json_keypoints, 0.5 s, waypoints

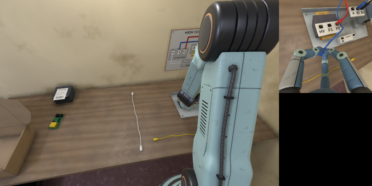R 297 -363 133, 21 -55 -81, -92 -39 3, 2, tips 0 -18 145, 3 2 146, -6 2 147. Base. Head -33 45. Camera 39 165 742, 59 -39 -71, -55 -83 0
{"arm": {"points": [271.4, -297.4, 230.7, 307.0, -358.7, 133.2, 286.3, -367.5, 133.8], "thumb": [0.0, -17.7, 144.8], "index": [3.0, 1.9, 145.7], "middle": [-6.3, 1.5, 147.2]}, "base": [0.0, 0.0, 0.000], "head": [-0.584, 0.789]}

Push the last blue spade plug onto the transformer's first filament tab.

{"arm": {"points": [318.6, -299.3, 230.7, 356.6, -389.0, 153.8, 294.3, -398.1, 159.6], "thumb": [0.0, 12.4, 124.8], "index": [-34.0, -20.1, 103.7], "middle": [34.8, -19.5, 102.1]}, "head": [-0.582, 0.789]}
